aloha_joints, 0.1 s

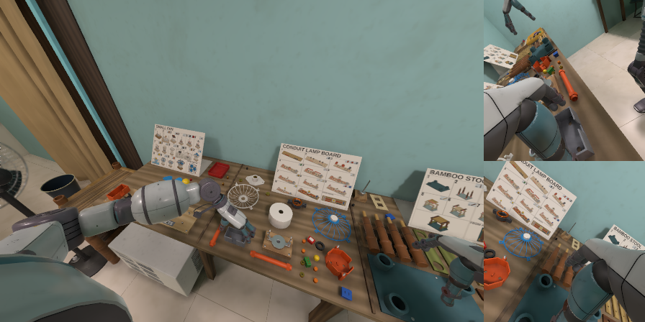R joints 78 93 -87 131 47 -49 55, 489 -429 1021, 0 -1 -100, 100 0 0, 119, tips 21 -14 152, 30 130 154, 6 130 154. L joints 39 57 -52 112 86 -60 -53, 485 188 856, 1 0 -100, 0 100 0, 115, tips 21 10 153, 34 -126 154, 9 -126 154. Torso joints 556. Base. Camera 126 29 1551, 76 27 -60, 34 -94 0
[0.687, 0.990, -0.909, 1.949, 1.495, -1.054, -0.933, 0.96, 0.021, 0.010, 0.153, 0.034, -0.126, 0.154, 0.009, -0.126, 0.154, 1.354, 1.627, -1.525, 2.286, 0.817, -0.852, 0.957, 1.00, 0.021, -0.014, 0.152, 0.030, 0.130, 0.154, 0.006, 0.130, 0.154, 0.556, 0.000, 0.000, 0.000]

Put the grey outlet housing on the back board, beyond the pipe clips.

[0.677, 0.985, -0.913, 1.939, 1.490, -1.045, -0.945, 0.96, 0.021, 0.010, 0.153, 0.034, -0.125, 0.154, 0.009, -0.126, 0.154, 1.354, 1.627, -1.525, 2.286, 0.816, -0.852, 0.958, 1.00, 0.021, -0.014, 0.152, 0.030, 0.130, 0.154, 0.006, 0.130, 0.155, 0.556, 0.000, 0.000, 0.000]
